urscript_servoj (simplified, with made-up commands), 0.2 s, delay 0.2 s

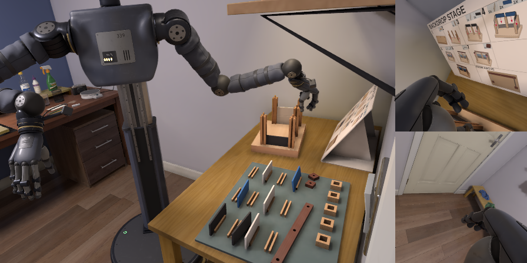R joints 55 58 -79 123 30 -71 73, 483 -208 253, 0 0 -100, 100 0 0, 96, tips 15 -12 123, 21 106 124, 4 106 125, -13 107 122, -28 104 102. L joints -19 29 65 93 -3 -90 42, 107 746 213, -17 -4 -98, 27 -96 -1, 25, tips 15 -27 124, 24 -67 126, 6 -67 125, -10 -40 66, -22 -39 60. Torso joints 852. Base. Camera 1176 178 664, -90 7 -42, 12 99 -9
right: servoj([0.9673, 1.0061, -1.3756, 2.1459, 0.5169, -1.2329, 1.2668])
right: rq_move(0)
right: set_thumb([0.015, -0.012, 0.123])
right: set_index([0.021, 0.106, 0.124])
right: set_middle([0.004, 0.106, 0.125])
right: set_ring([-0.013, 0.107, 0.122])
right: set_little([-0.028, 0.104, 0.102])
left: servoj([-0.3294, 0.5048, 1.1337, 1.6203, -0.0610, -1.5639, 0.7373])
left: rq_move(190)
left: set_thumb([0.015, -0.027, 0.124])
left: set_index([0.024, -0.067, 0.126])
left: set_middle([0.006, -0.067, 0.125])
left: set_ring([-0.010, -0.040, 0.066])
left: set_little([-0.022, -0.039, 0.060])
set_torso([0.852])
set_base([0.000, 0.000, 0.0000])

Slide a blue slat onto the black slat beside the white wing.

right: servoj([0.9678, 1.0068, -1.3751, 2.1466, 0.5180, -1.2327, 1.2665])
left: servoj([-0.2847, 0.4701, 0.9423, 1.6543, -0.0102, -1.4277, 0.6614])
left: set_index([0.024, -0.067, 0.125])
left: set_middle([0.006, -0.066, 0.125])
left: set_ring([-0.010, -0.041, 0.065])
left: set_little([-0.021, -0.039, 0.060])
